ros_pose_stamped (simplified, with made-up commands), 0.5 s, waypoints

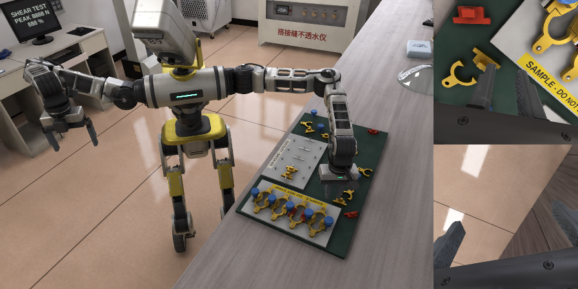R 292 -362 297, 0 0 -100, 0 100 0, 110. L 451 439 60, -1 0 -100, -18 -98 0, 26. Base. Camera 1114 31 881, -78 5 -63, 12 99 -8
right_pose: {position: {x: 0.2925, y: -0.3618, z: 0.2970}, orientation: {x: 0.001, y: 1.000, z: -0.001, w: 0.000}}
right_gripper: {position: 0.1100}
left_pose: {position: {x: 0.4512, y: 0.4388, z: 0.0600}, orientation: {x: 0.996, y: -0.089, z: -0.003, w: 0.000}}
left_gripper: {position: 0.0261}
base: {forward: 0.0000, left: 0.0000, turn_left: 0.000}

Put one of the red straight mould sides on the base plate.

right_pose: {position: {x: 0.2926, y: -0.3619, z: 0.2968}, orientation: {x: 0.001, y: 1.000, z: -0.001, w: 0.000}}
left_pose: {position: {x: 0.5132, y: 0.4824, z: 0.0590}, orientation: {x: 1.000, y: 0.012, z: -0.002, w: 0.001}}
base: {forward: -0.0001, left: 0.0000, turn_left: 0.000}
